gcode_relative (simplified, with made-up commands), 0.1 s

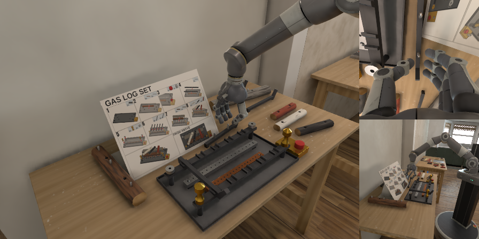R 477 -508 65, 4 -4 -100, 74 -67 6, 23, tips 0 -24 176, 30 22 178, 0 22 178, -30 22 178. Base. Camera 593 400 644, 9 -84 -54, -100 -8 -6

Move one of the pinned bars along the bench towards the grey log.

G91 G1 X0.6 Y1.9 Z-8.1 A-0.1 B-0.4 C0.1 S22.9
